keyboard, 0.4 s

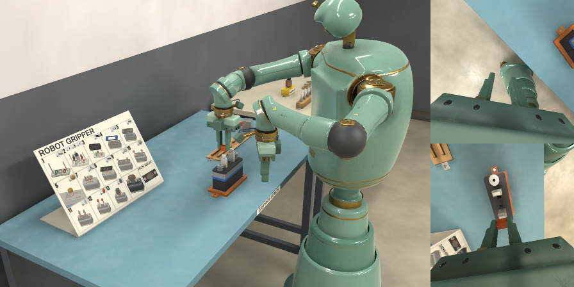R 19 674 1471, 0 100 1, 86 1 -51, 20. L 139 661 1228, -1 100 0, 1 0 100, 32. Base. Camera 845, -1 41 91, 100 2 0

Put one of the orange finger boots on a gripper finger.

R> f14 x11
